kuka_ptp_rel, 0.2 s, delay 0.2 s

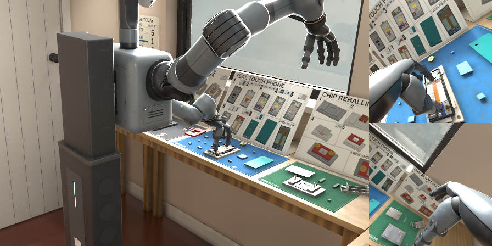R joints 51 133 -31 117 121 -61 18, 464 -421 438, 1 0 -100, 100 0 1, 96, tips 17 -13 122, 29 106 123, 6 107 125, -18 107 121. L joints 53 31 -83 114 18 -94 106, 474 -33 33, 1 0 -100, -98 -19 -1, 33, tips 16 -11 123, 26 -77 125, 6 -44 67, -13 -41 60. Torso joints 642. Base. Camera -720 -1128 667, 63 70 -32, 75 -66 3

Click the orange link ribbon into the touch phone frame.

R: PTP_REL {A1 -0.19, A2 -0.24, A3 0.06, A4 -0.13, A5 -0.19, A6 0.01, A7 0.04}
L: PTP_REL {A1 0.11, A2 0.00, A3 0.25, A4 0.04, A5 0.25, A6 -0.13, A7 -0.20}
L: GRIP(34.0)
L: SET_index({index_x 0.0, index_y -1.2, index_z -0.2})
L: SET_middle({middle_x 0.0, middle_y 0.2, middle_z 2.6})
L: SET_ring({ring_x 0.1, ring_y 0.5, ring_z 1.1})
